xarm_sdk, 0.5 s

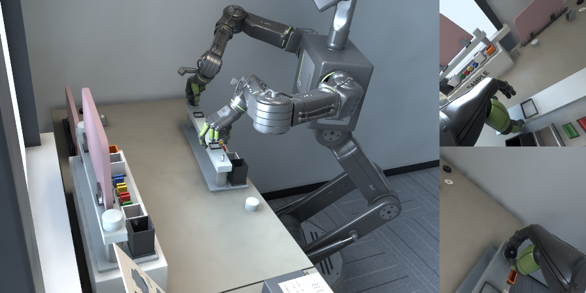R 473 -165 126, 0 -1 -100, 36 -93 1, 18, tips 8 31 123, 25 63 124, 6 66 125, -10 43 56, -22 42 51. L 397 153 139, -1 0 -100, -94 -33 1, 58, tips 15 -10 125, 23 -83 126, 6 -83 126, -10 -40 66, -22 -39 59. Base. Camera 508 1351 879, -9 -84 -53, -99 4 10
right.set_servo_cartesian([472.6, -165.0, 125.8, 179.6, 0.1, 21.1])
right.set_gripper_position(163)
right.move_thumb(7.8, 30.9, 123.2)
right.move_index(24.9, 62.6, 124.4)
right.move_middle(6.4, 66.1, 125.3)
right.move_ring(-10.0, 42.7, 55.6)
right.move_little(-21.9, 41.8, 50.7)
left.set_servo_cartesian([397.2, 152.8, 139.4, 179.4, 0.2, -70.7])
left.set_gripper_position(511)
left.move_thumb(15.3, -10.2, 124.6)
left.move_index(23.3, -82.7, 125.6)
left.move_middle(6.4, -83.2, 125.5)
left.move_ring(-9.8, -40.3, 66.0)
left.move_little(-21.5, -38.8, 59.3)
base.move(0.0, 0.0, 0.0)

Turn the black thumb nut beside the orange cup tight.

right.set_servo_cartesian([473.3, -164.1, 125.9, 179.7, 0.1, 20.3])
right.set_gripper_position(307)
right.move_thumb(9.4, 19.3, 123.3)
right.move_index(25.3, 72.7, 124.7)
right.move_middle(6.4, 75.0, 124.8)
right.move_ring(-10.0, 41.7, 57.6)
right.move_little(-21.5, 41.7, 51.0)
left.set_servo_cartesian([397.2, 153.2, 139.4, 179.4, 0.2, -70.7])
left.set_gripper_position(512)
left.move_thumb(15.2, -9.9, 124.6)
left.move_index(23.1, -83.2, 125.6)
left.move_middle(6.4, -83.0, 125.5)
left.move_little(-21.5, -39.3, 59.1)
base.move(-0.1, 0.1, 0.0)
